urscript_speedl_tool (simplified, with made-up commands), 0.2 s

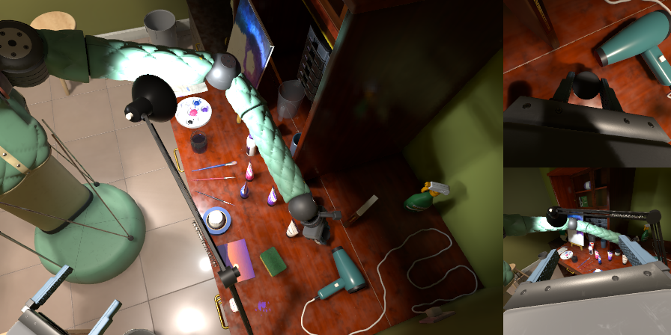R -257 640 62, 51 7 86, 86 -7 -50, 110. L 325 1107 295, 53 83 -19, -34 0 -94, 46. Camera 1877, 5 89 45, 100 -6 0

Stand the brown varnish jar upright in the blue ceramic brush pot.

right: speedl(in_tool([0.000, 0.000, -0.001, 0.00, 0.00, 0.00]), a=5)
right: rq_move(0)
left: speedl(in_tool([0.034, -0.011, -0.147, 0.01, -0.01, -0.02]), a=5)
left: rq_move(180)
